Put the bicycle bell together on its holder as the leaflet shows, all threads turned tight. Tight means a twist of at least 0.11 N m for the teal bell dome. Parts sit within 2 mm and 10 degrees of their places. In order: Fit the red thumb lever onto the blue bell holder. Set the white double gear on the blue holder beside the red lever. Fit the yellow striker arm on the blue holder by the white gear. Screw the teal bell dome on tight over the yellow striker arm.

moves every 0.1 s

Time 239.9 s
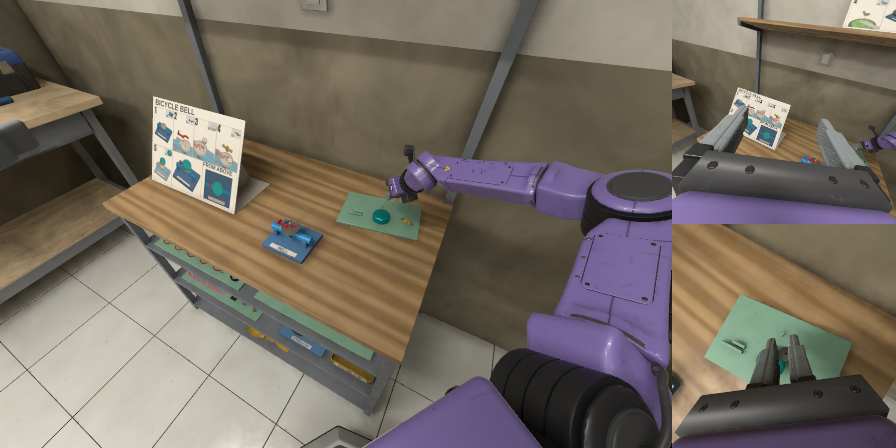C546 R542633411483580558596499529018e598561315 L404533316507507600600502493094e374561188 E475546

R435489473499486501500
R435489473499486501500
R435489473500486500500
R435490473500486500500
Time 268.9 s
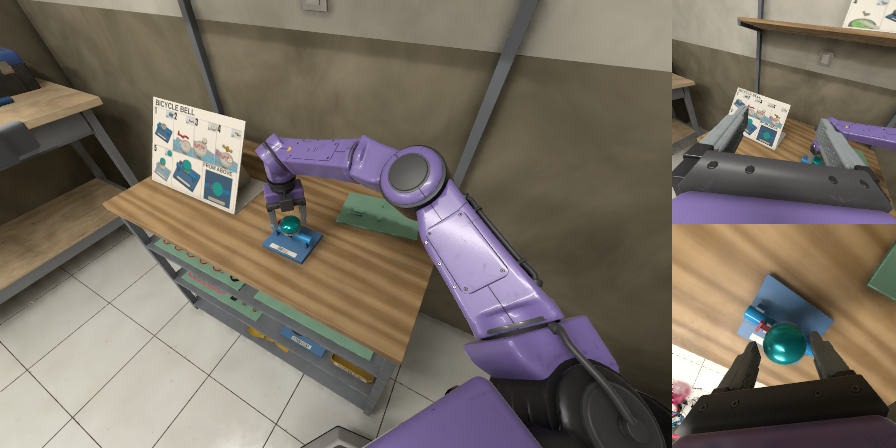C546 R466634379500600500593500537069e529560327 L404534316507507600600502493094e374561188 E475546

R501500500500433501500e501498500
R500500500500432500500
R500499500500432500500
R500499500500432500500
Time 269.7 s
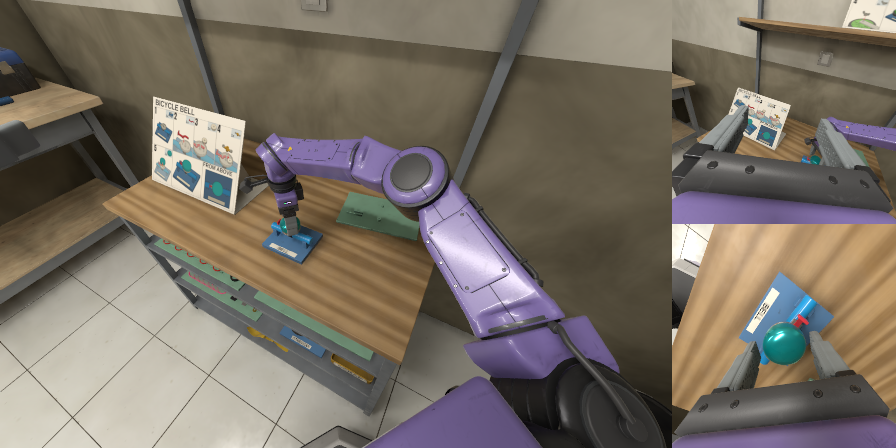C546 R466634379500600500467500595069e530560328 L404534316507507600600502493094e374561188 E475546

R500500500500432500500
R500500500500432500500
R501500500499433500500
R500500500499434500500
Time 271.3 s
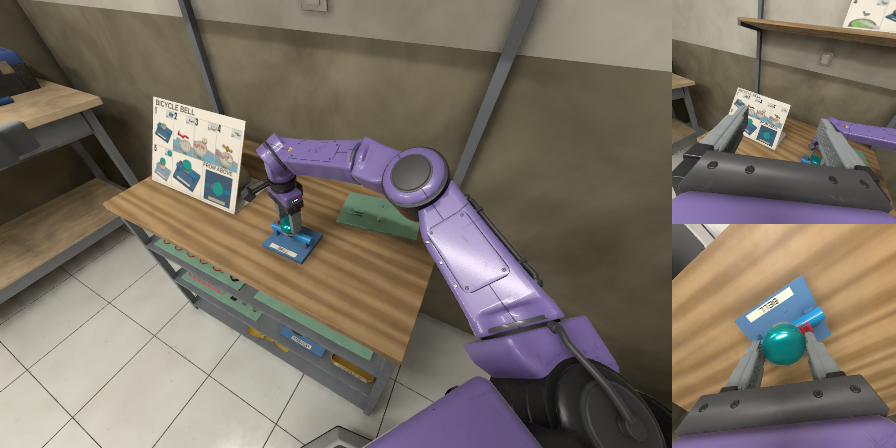C546 R466634379500600500443500582057e530561328 L404534316507507600600502493094e374561188 E475546

R500500500500568500500
R500500499500568500500
R500500499500568500500
R500500499500568500500
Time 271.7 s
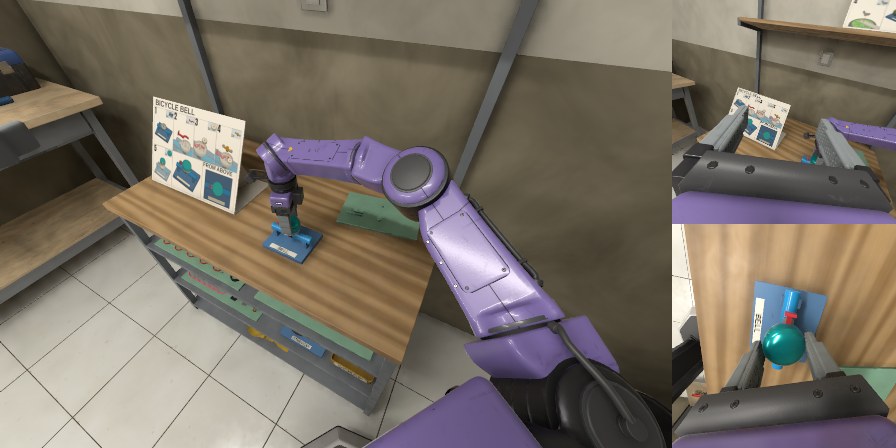C546 R466634379500600500520500598057e530561328 L404534316507507600600502493094e374561188 E475546

R500500499500568500500
R500500499500568500500
R500500499500568500500e497496498
R500500499500568500500
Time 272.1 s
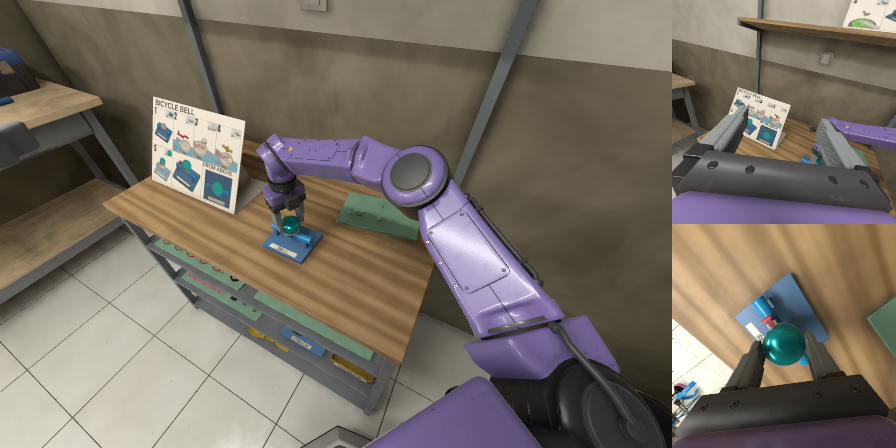C546 R466634379500600500585500552057e530560327 L404534316507507600600502493094e374561188 E475546

R500500499500568500500
R500500499500568500500
R500500499499568500500
R500500499499568500500
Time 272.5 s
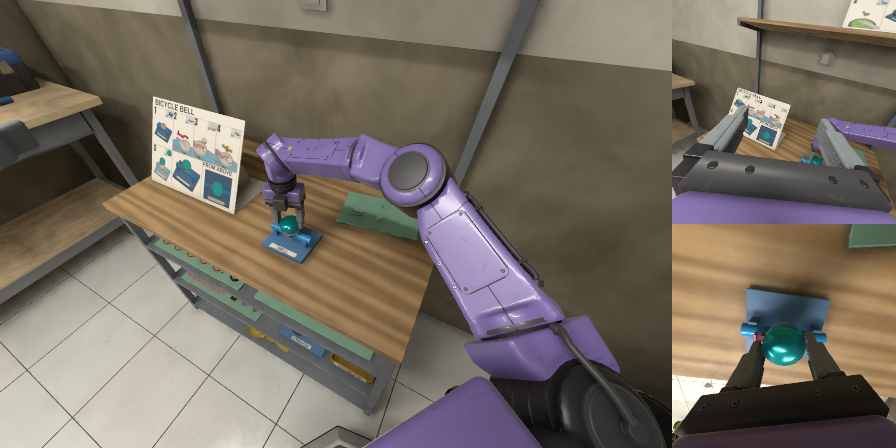C546 R466634379500600500597500474057e529559327 L404533316507507600600502493094e374561188 E475546

R500500499499568500500
R500500499500568500500
R499500499500568500500e496495497
R499500499500568500500
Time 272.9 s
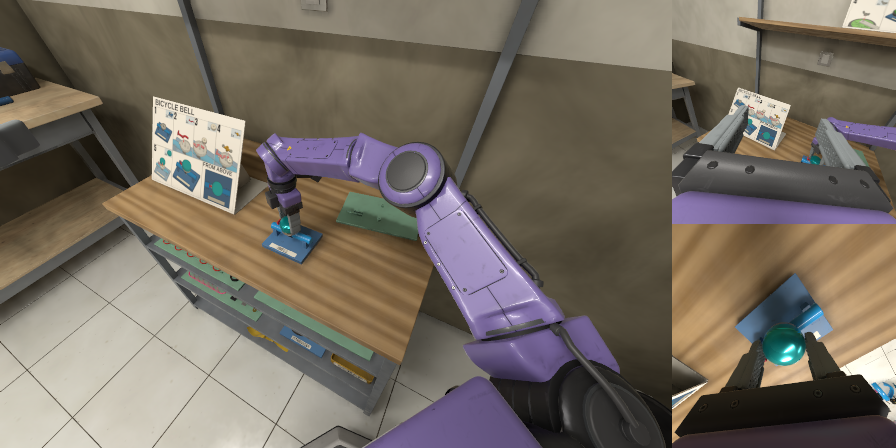C546 R466634379500600500547500412057e528558326 L404533316507507600600502493094e374561188 E475546

R499500499500567500500
R499500499500567500500
R499500499500568500500
R499500499500567500500
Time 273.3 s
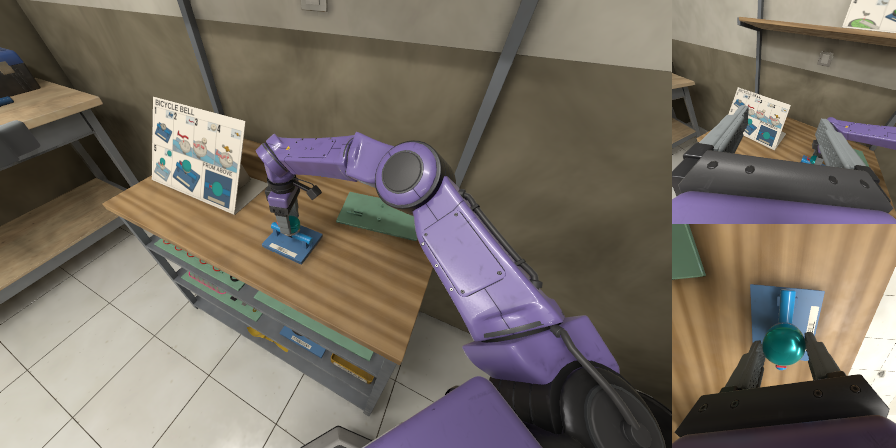C546 R466634379500600500469501405057e527557326 L404534316507507600600502493094e374561188 E475546

R499500499500558500500
R499500499500546500500
R499500500500528500500
hold
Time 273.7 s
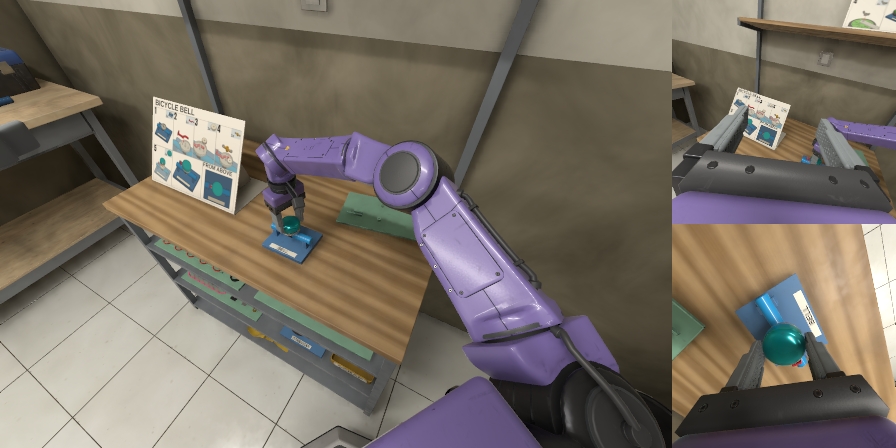C546 R466634379501600500426501433057e526557325 L404534316507507600600502493094e373561188 E475546

hold
hold
R499500500500500500513
hold
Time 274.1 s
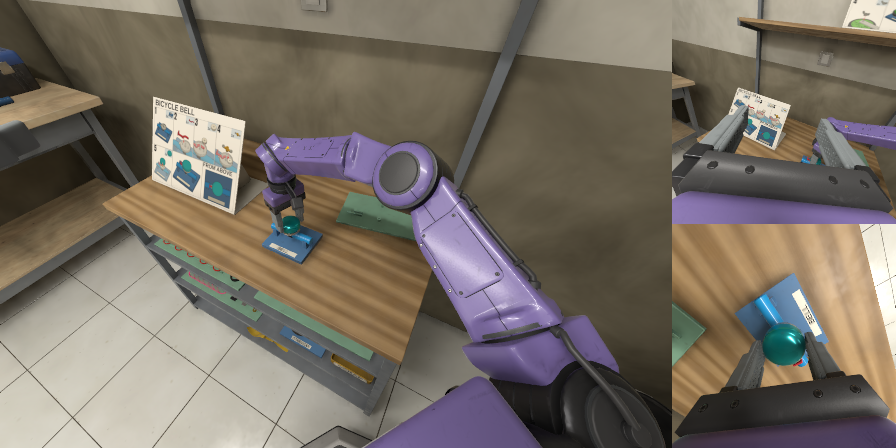C546 R466634379501600500425501434069e526557325 L404534316507507600600502493094e374561188 E475546

hold
hold
R501500500500497500500
R501500500500487500500
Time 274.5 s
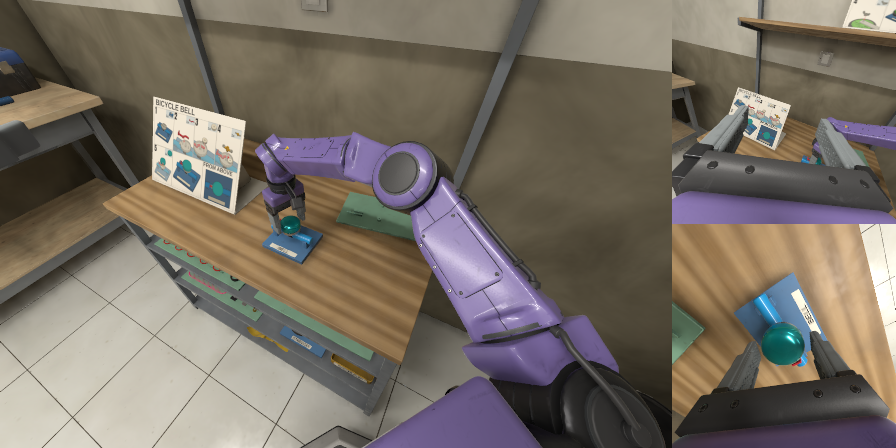C546 R466634379501600500426501433070e526557325 L404534316507507600600502493094e374561188 E475546

R501500500500473500500
R500500500500456500500
R500500500500443501500
R500499500500435500500
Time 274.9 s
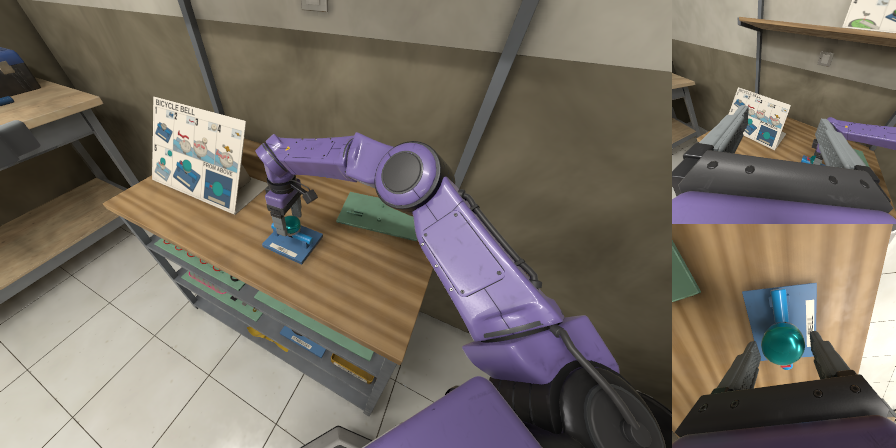C546 R466634379500600500470500405070e527557326 L404534316507507600600502493094e374561188 E475546

R500499500500432500500e502501501
R500499500500432500500
R500500500500432500500
R500500500500432500500
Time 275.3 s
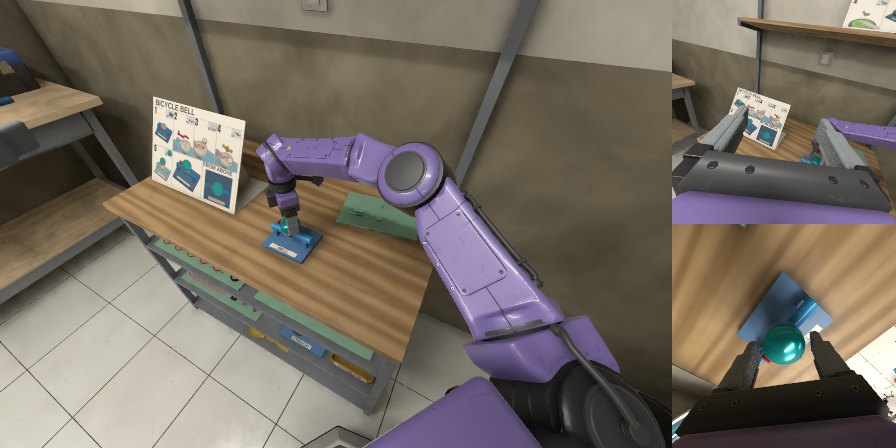C546 R466634379500600500548500412070e528558326 L404534316507507600600502493094e374561188 E475546

R500500500500431500500
R500500500500431500500
R500500500500432500500
R500500500500432500500
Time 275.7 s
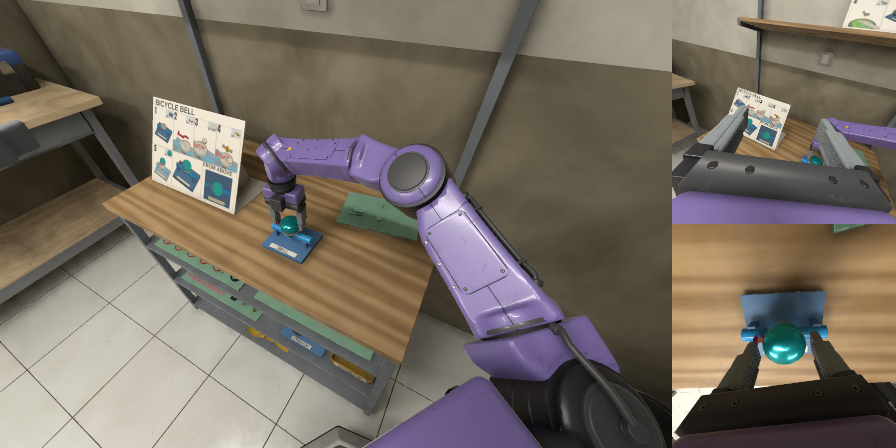C546 R466634379500600500597500476070e529559327 L404534316507507600600502493094e374561188 E475546

R500500500500432500500
R500500500500432500500
R500500500500432500500e500499499
R500500500500432500500
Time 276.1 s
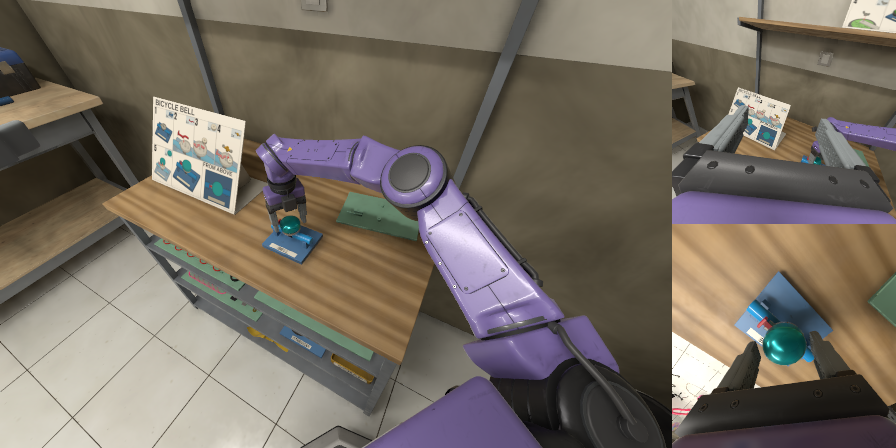C546 R466634379500600500589500545070e529560327 L404534316507507600600502493094e374561188 E475546

R500499500500432500500
R501499500500432500500
R501500500500432500500
R500500500499431500500
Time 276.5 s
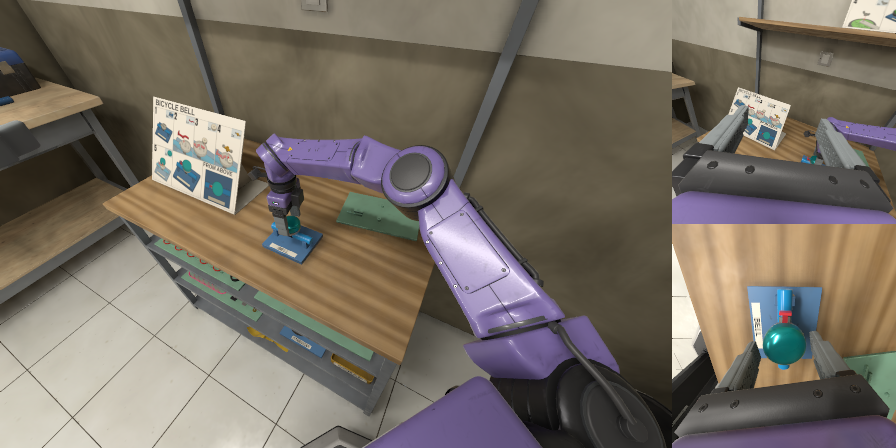C546 R466634379500600500518500598070e530560328 L404534316507507600600502493094e374561188 E475546

R500500500499431500500
R500500500499432500500
R500500500500432501500
R500500500500432501500
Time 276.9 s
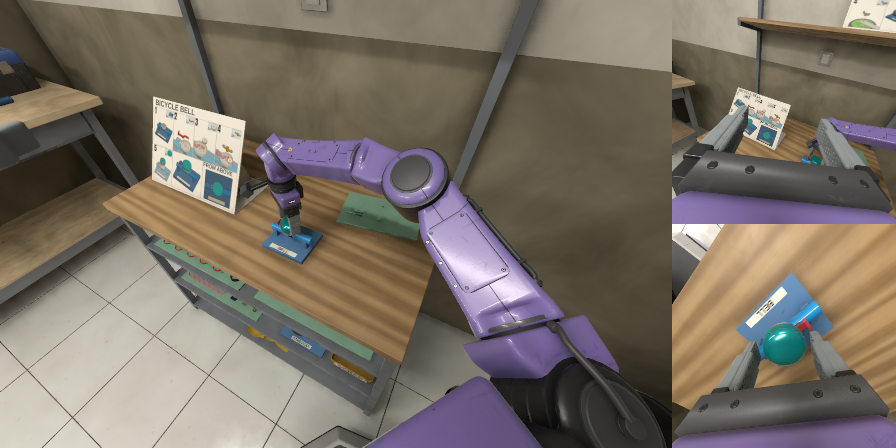C546 R466634379500600500441500580070e530561328 L404534316507507600600502493094e374561188 E475546

R500500500500432500500
R500500500500432500500
R500500500500433500500
R500500500500442500500
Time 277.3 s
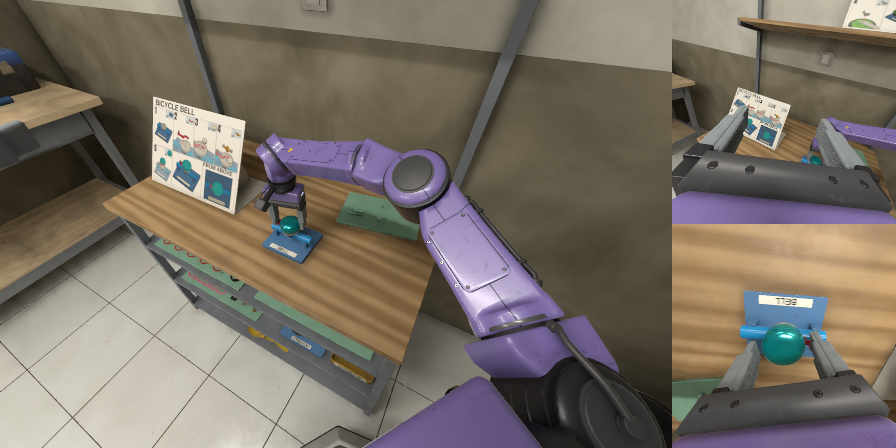C546 R466634379500600500401500513070e531562328 L404534316507507600600502493094e374561188 E475546

R501500500500454500485
R501500500500473500500
R500500500500490500500
R500500500500510500500
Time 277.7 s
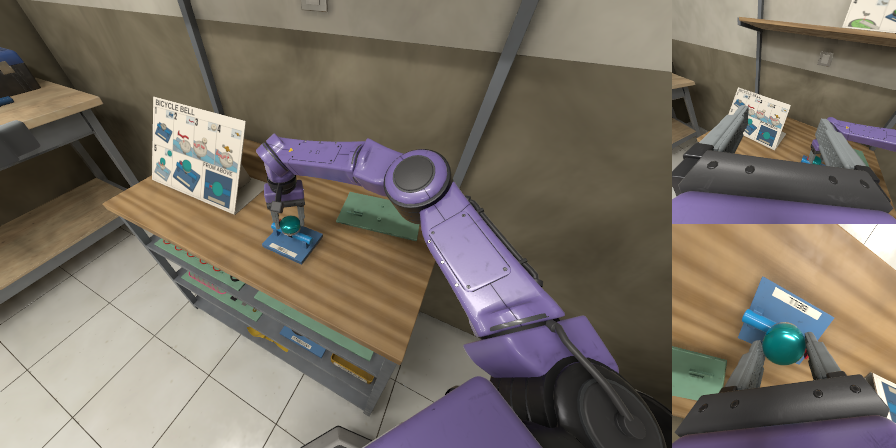C546 R466634379500600500402500482057e531562328 L404534316507507600600502493094e374561188 E475546

R500500500500527500500e498496498
R500500500500545500497
R500500500500558500500
R500500500500565500500
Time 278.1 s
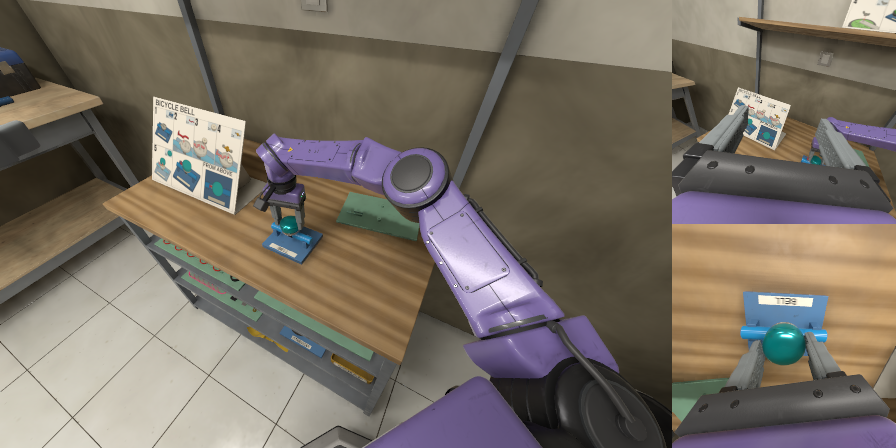C546 R466634379500600500406500534057e530561328 L404534316507507600600502493094e374561188 E475546

R500500500500567500500
R500500499500568500500
R500500499500568500500
R500500499500568500500
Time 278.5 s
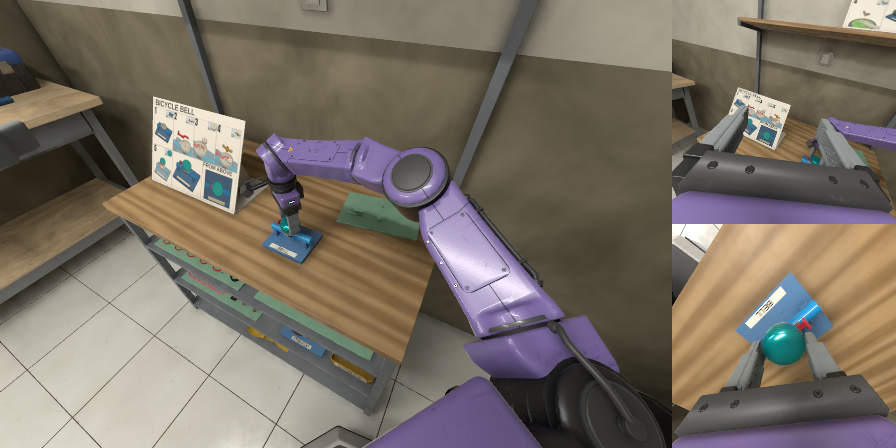C546 R466634379500600500460500592057e530561328 L404534316507507600600502493094e374561188 E475546

R500500499500568500500
R500500499500568500500
R500500499500568500500
R500500499500568500500
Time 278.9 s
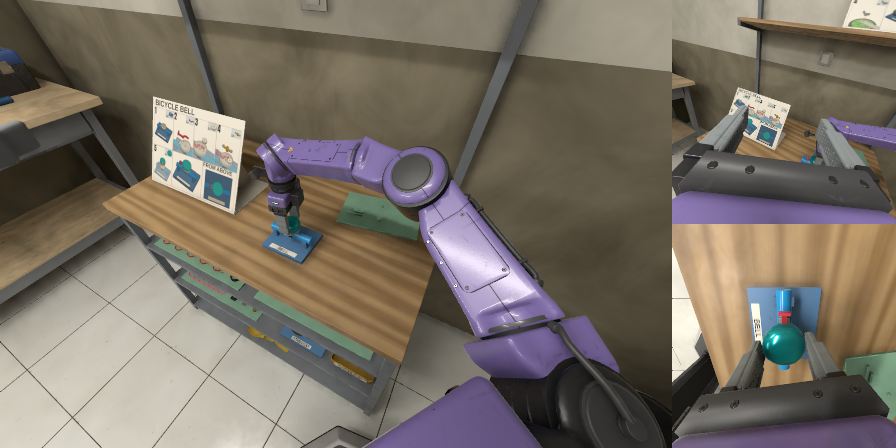C546 R466634379500600500539500592057e530561328 L404534316507507600600502493094e374561188 E475546

R500500499500568500500e497495498
R500500499500568500500
R500500499500568500500
R500500499500568500500
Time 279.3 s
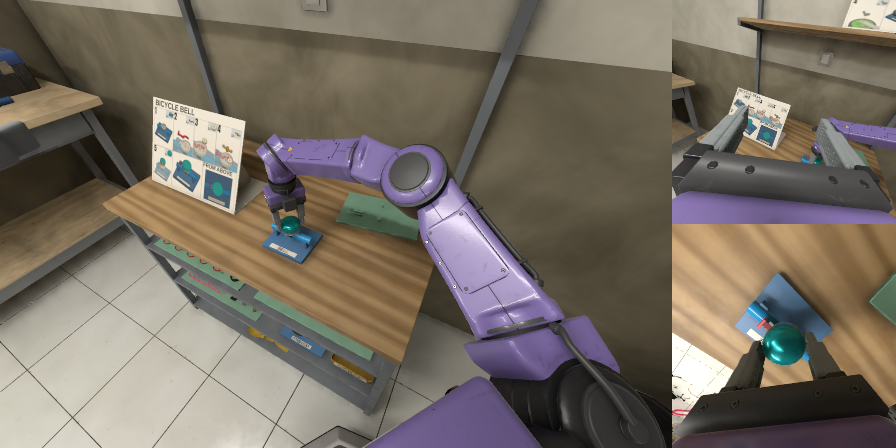C546 R466634379500600501594500535057e529559327 L404534316507507600600502493094e374561188 E475546

R500500499499568500500
R500500499499568500500
R500500499500568500500
R500500499500568500500
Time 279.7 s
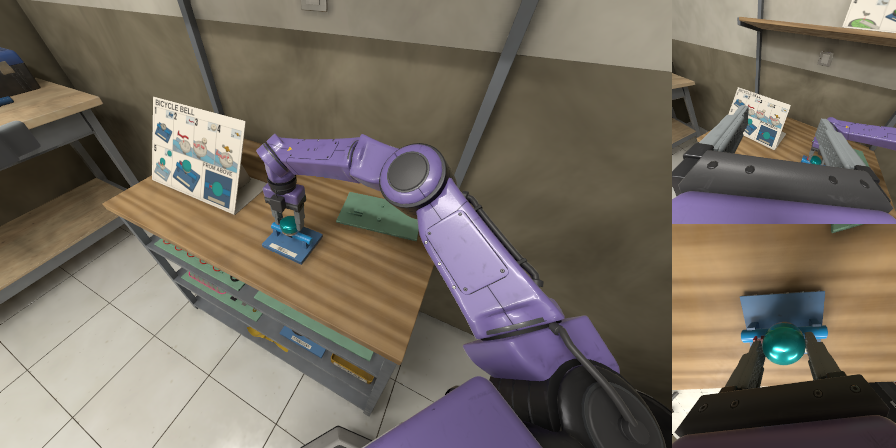C546 R466634379500600500590500456057e529559327 L404534316507507600600502493094e374561188 E475546

R500500499500568500500
R500500499500568500500
R500500499500568500500e496497498
R500500499500568500500
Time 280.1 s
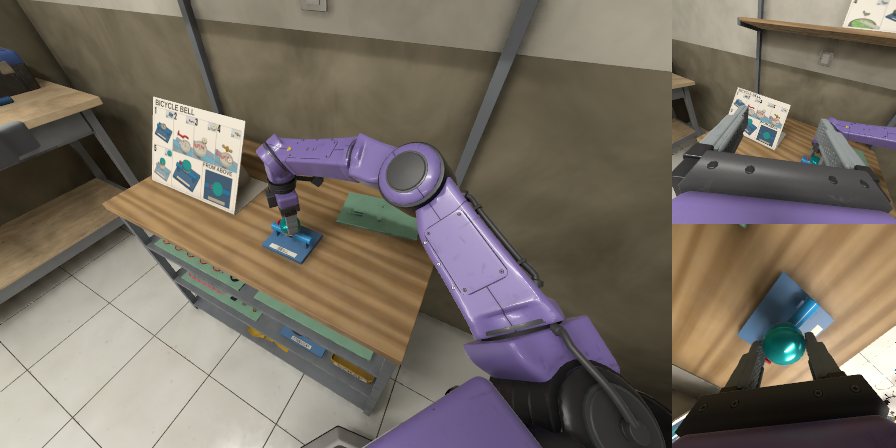C546 R466634379500600501529501404057e528558326 L404534316507507600600502493094e374561188 E475546

R500500499500568500500
R500500499499568500500
R500500499499566500500
R500500499500558500500e496497498
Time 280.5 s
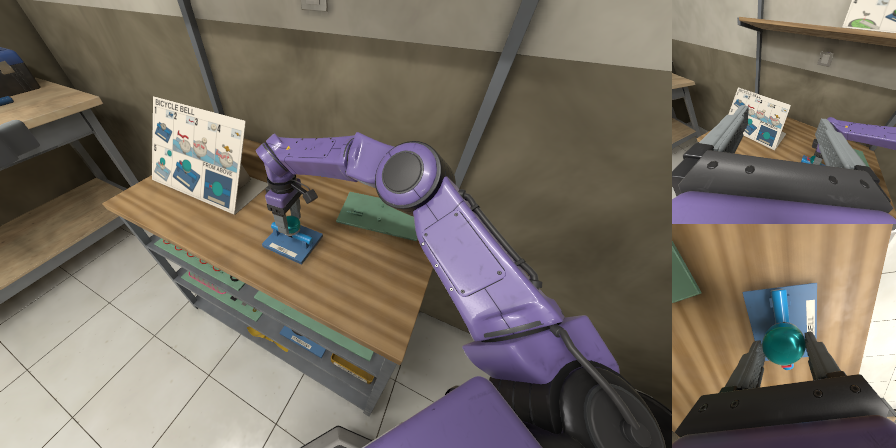C546 R466634379500600500452500413057e527557326 L404534316507507600600502493094e374561188 E475546

R500500499500546500500
R500500499500528500500
hold
hold
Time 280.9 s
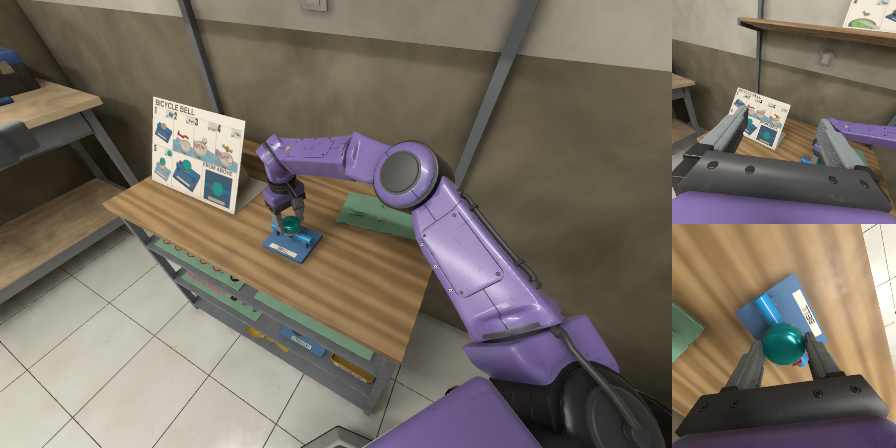C546 R466634379500600500426501433057e526556325 L404534316507507600600502493094e374561188 E475546

hold
R500500499500500500513
hold
R500500500
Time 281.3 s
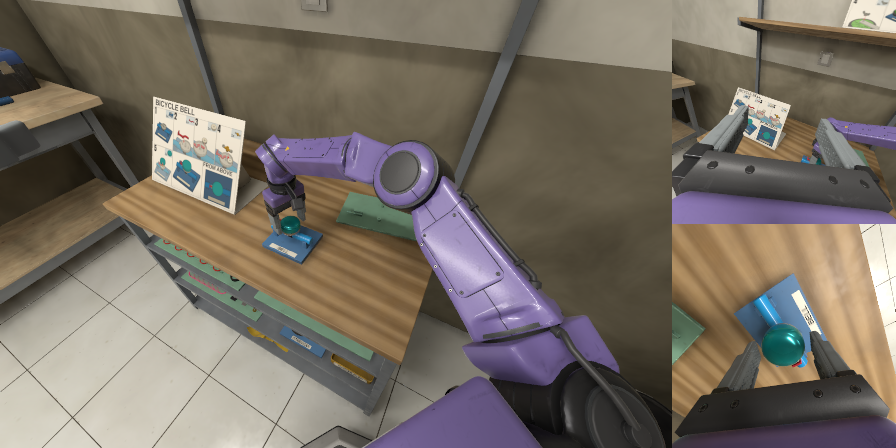C546 R466634379501600500425501434070e527556325 L404534316507507600600502493094e374561188 E475546

hold
R500500501500497500500
R500500500500487500500
R500500500500473500500
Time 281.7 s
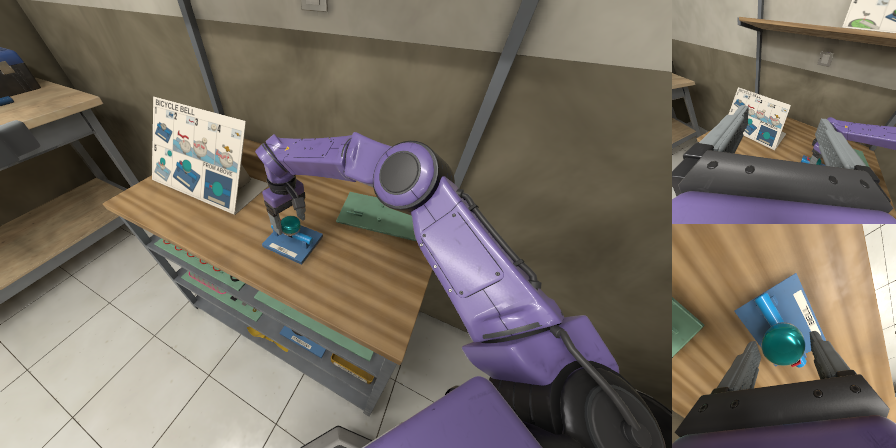C546 R466634379500600500431501428070e526557325 L404534316507507600600502493094e374561188 E475546

R500500500500456500500
R500500500500443500500
R500500500500435500500
R500500500500433500500
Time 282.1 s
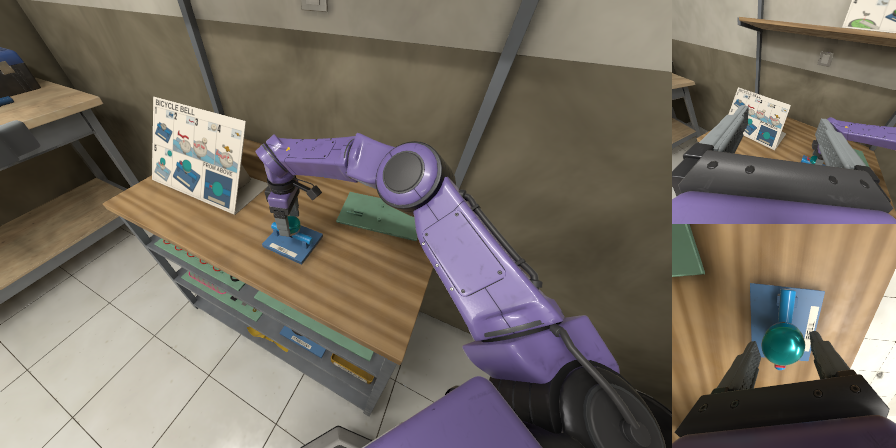C546 R466635379500600501490501400070e528557326 L404534316507507600600502493094e374561188 E475546

R500499500500432500500
R500499500500432500500
R500499500500432500500e500500500
R500500500500432500500
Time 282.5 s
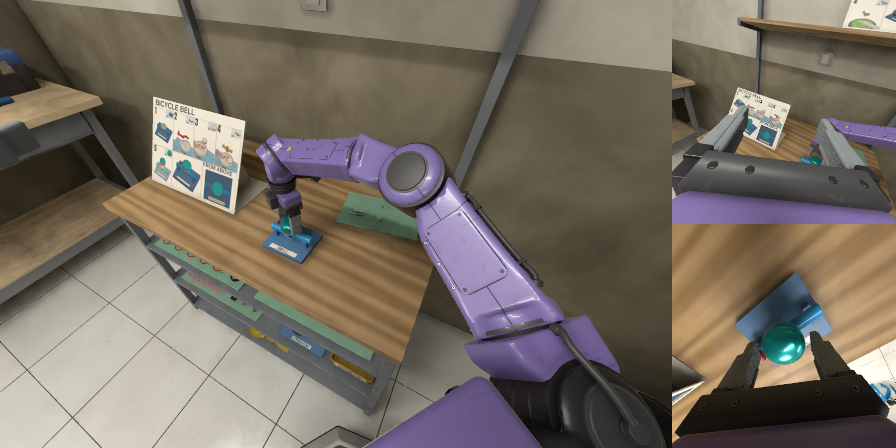C546 R466634379500600500566500424070e529558327 L404534316507507600600502493094e374561188 E475546

R500500500500432500500
R500500500500432500500
R501500500500432500500
R501500500500432500500
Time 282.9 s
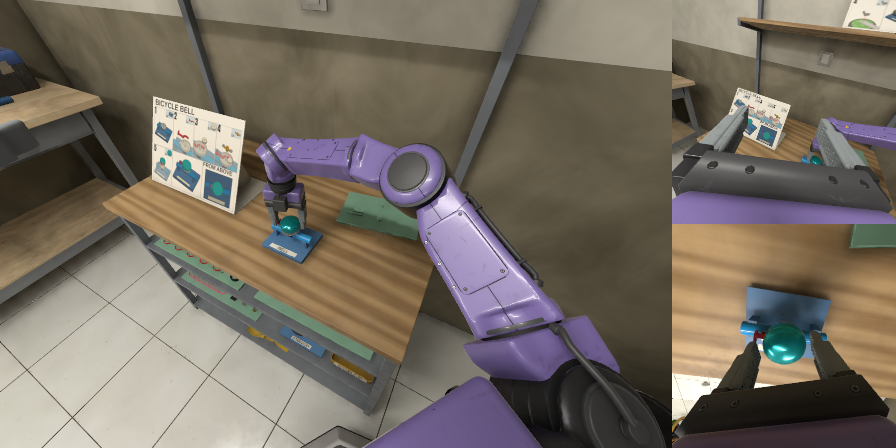C546 R466634379500600500599500486070e529559327 L404533316507507600600502493094e374561188 E475546

R500500500500432500500
R500500500500431500500
R500500500500431500500
R500500500500432500500
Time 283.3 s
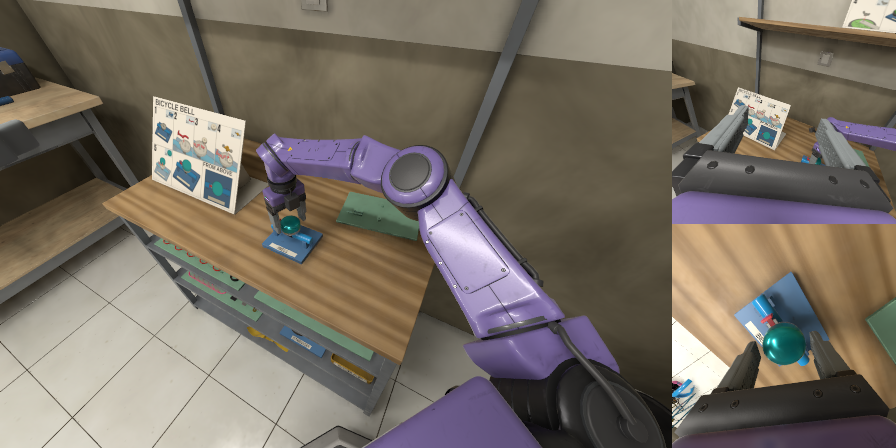C546 R466634379500600500571500571070e530560327 L404533316507507600600502493094e374561188 E475546

R500500500500432500500
R500500500500432500500
R500500500500432500500
R500500500500432500500
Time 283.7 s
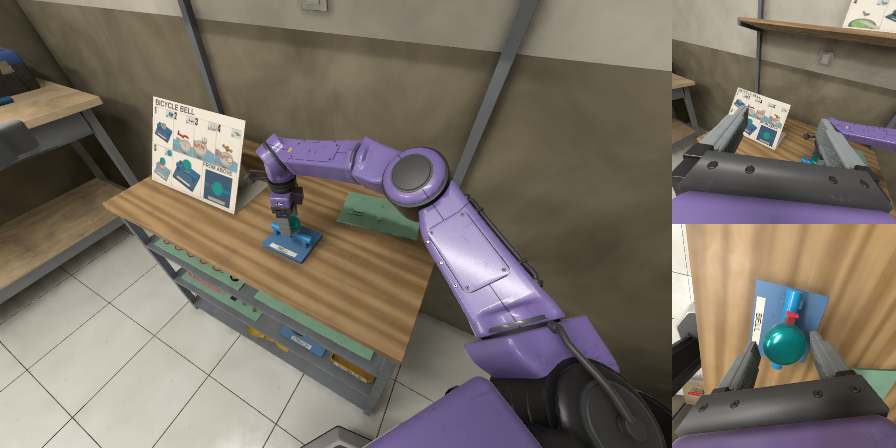C546 R466634379500600500497500600070e530561328 L404533316507507600600502493094e374561188 E475546

R500500500500432500500e499499500
R501500500499432500500
R500499500499432500500
R500500500499432500500
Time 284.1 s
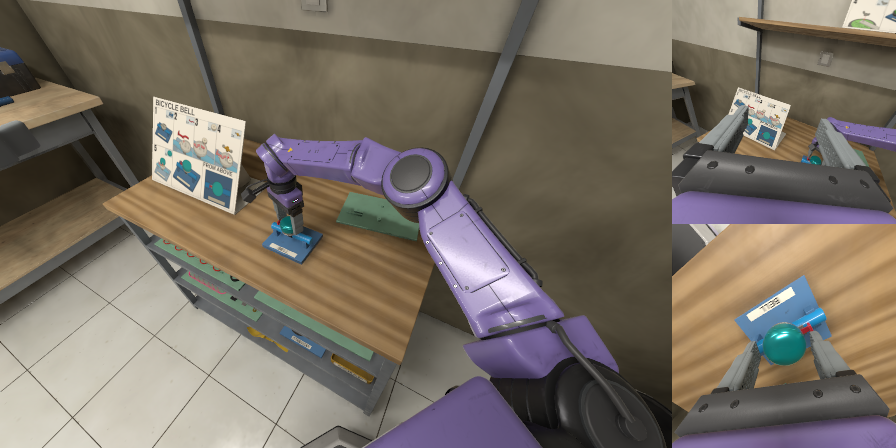C546 R466634379500600500426500567070e530561328 L404534316507507600600502493094e374561188 E475546

R500500500500432500500
R501500500500433500500
R500499500500442500500
R500499500500454500485
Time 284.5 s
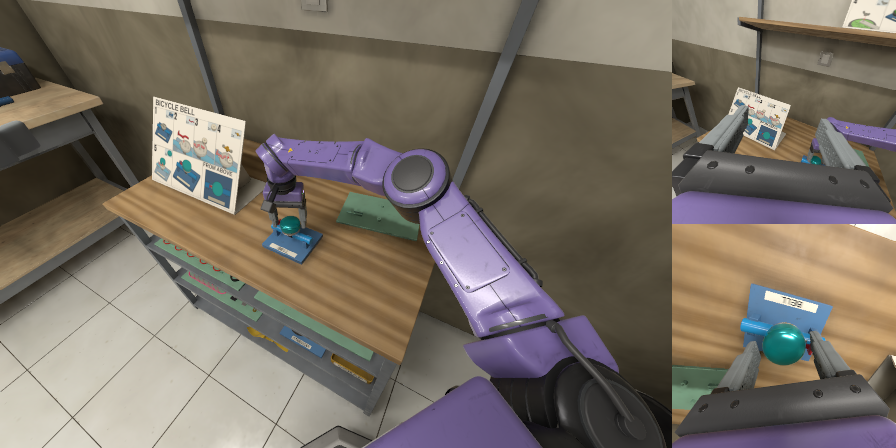C546 R466634379500600500400500504070e530562328 L404534316507507600600502493094e374561188 E475546

R500500500500473500500
R500501500500490500500
R500501500500511500500
R500501500500527500500
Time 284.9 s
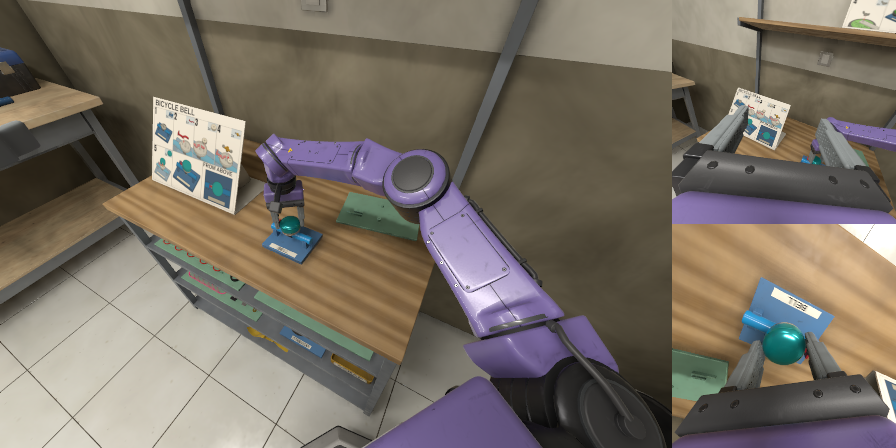C546 R466634379500600500401500488058e530562328 L404534316507507600600502493094e374561188 E475546

R500501500500545500496
R500501500500557500500
R500501500500565500500
R500501500500567500500e498496498
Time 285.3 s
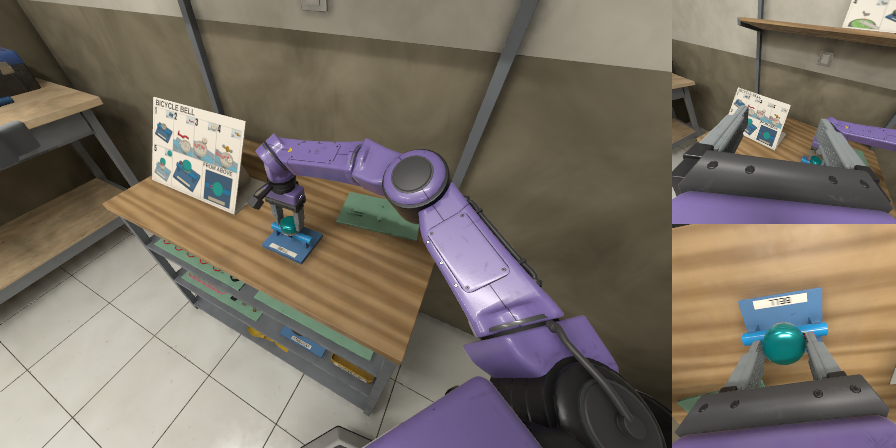C546 R466634379500600500415500552057e530562328 L404534316507507600600502493094e374561188 E475546

R500501500500568500500
R500501500500568500500
R500501500500568500500
R500501499500568500500
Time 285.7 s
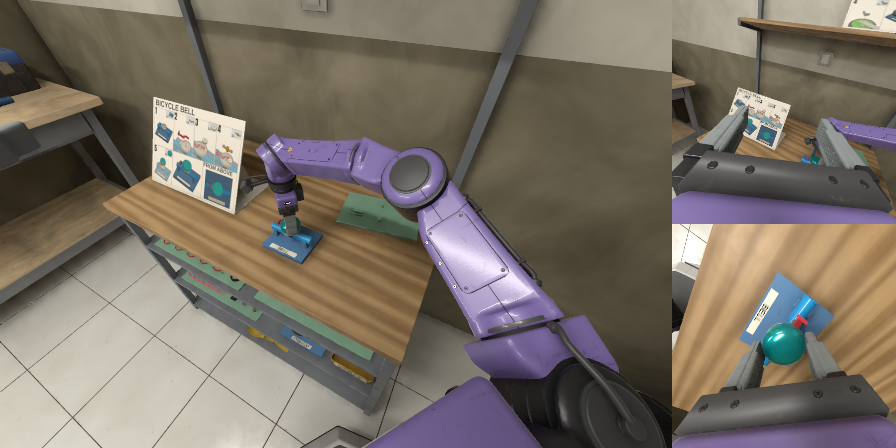C546 R466634379500600500479500598057e530561328 L404534316507507600600502493094e374561188 E475546

R500501499500568500500
R500501499500568500500
R500501499500568500500
R500501499500568500500
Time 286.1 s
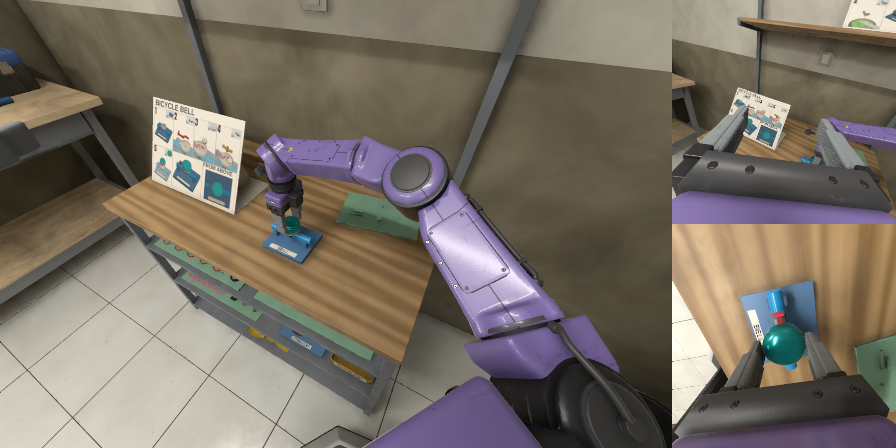C546 R466634379499600500557500582057e530561328 L404534316507507600600502493094e374561188 E475546

R500501499500568499500
R500501499500568499500
R500501499500568500500e495495498
R500501499500568500500
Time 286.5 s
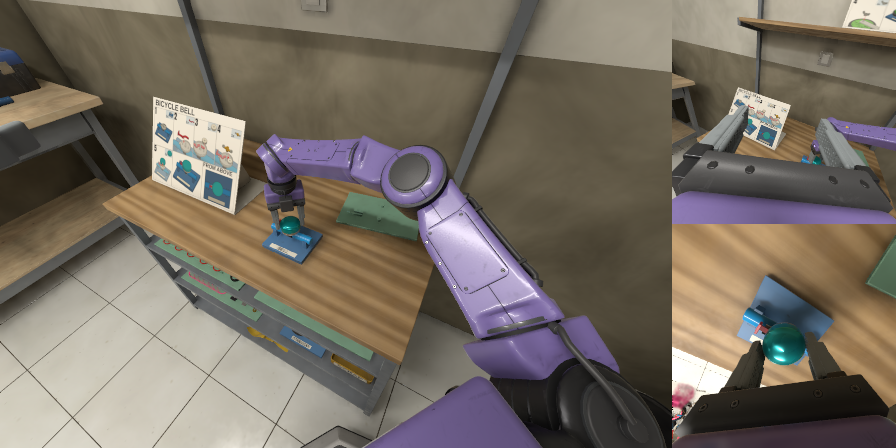C546 R466634379500600501599500515057e529560327 L404534316507507600600502493094e374561188 E475546

R500501499500568500500
R500501499499568500500
R500501499499568500500
R500501499499567500500
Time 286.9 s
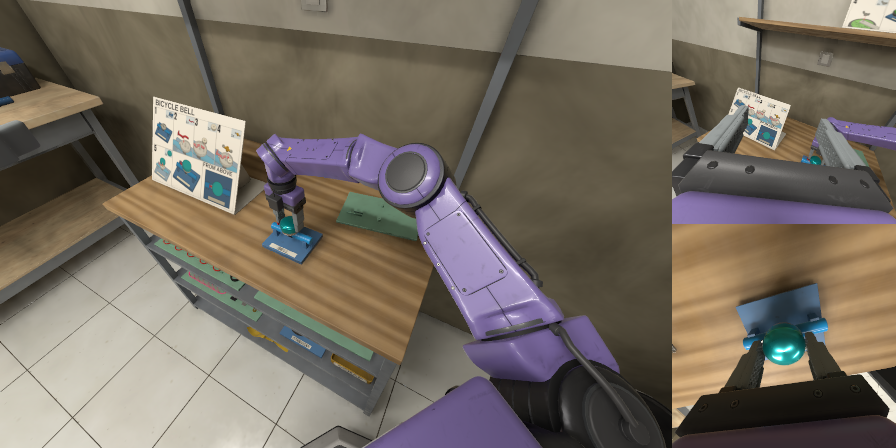C546 R466634379500600500579500438057e528558327 L404534316507507600600502493094e374561188 E475546

R500501499500567500500
R500501499500568500500
R499501499500568500500
R499501499500568500500
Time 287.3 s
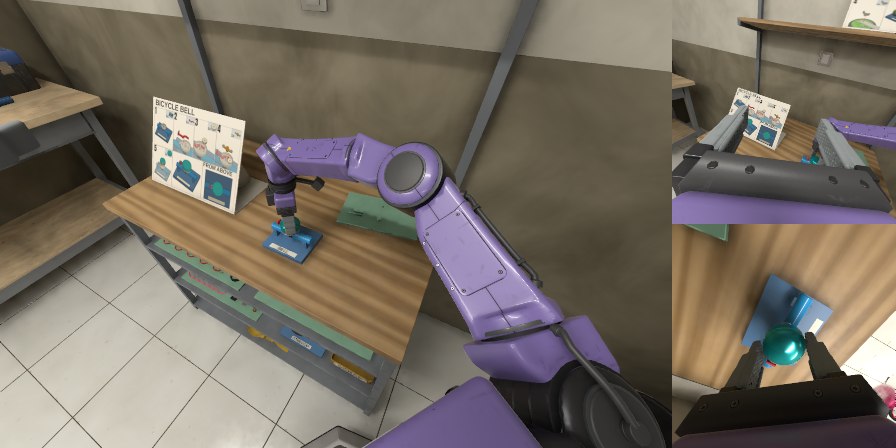C546 R466634379500600500509500400057e528558326 L404534316507507600600502493094e374561188 E475546

R499501499500568500500
R499501499500566500500
R499501499500558500500
R500501499500546500500
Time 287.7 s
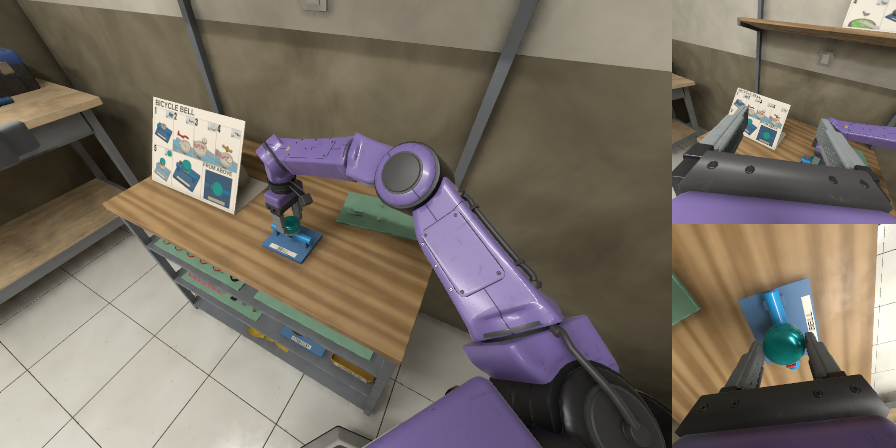C546 R466634379500600500445500417057e527557326 L404534316507507600600502493094e374561188 E475546

R500501499500529500500
hold
hold
hold
hold
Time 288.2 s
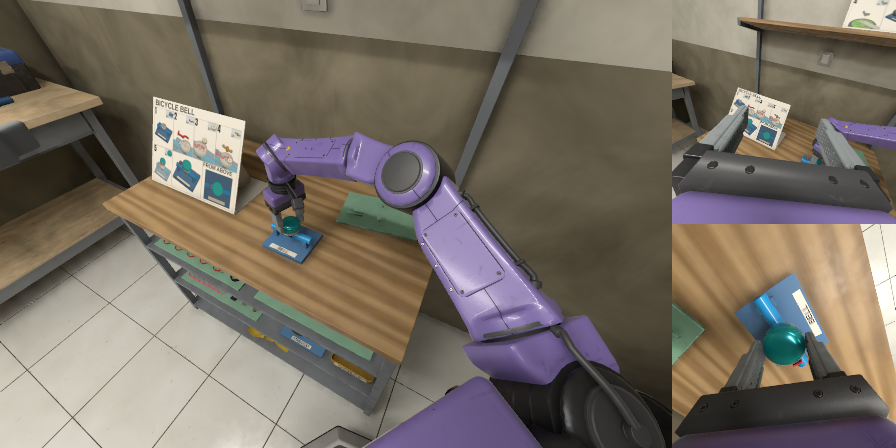C546 R466634379500600500425500434057e527557326 L404534316507507600600502493094e374561188 E475546

R499501500500499500512
hold
R500500500
hold
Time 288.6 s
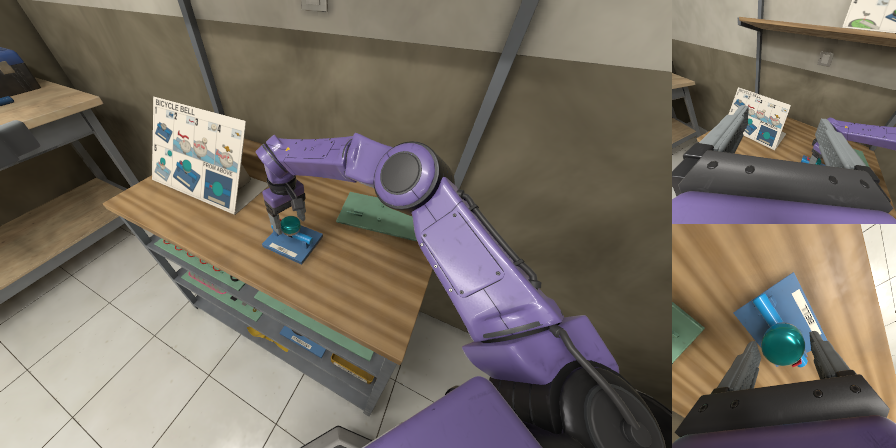C546 R466635379500600500426500433069e527557326 L404534316507507600600502493094e374561188 E475546

R501499500500493500500
R500500500500481500500
R500500500500465500500e500500500
R500500500500450500500
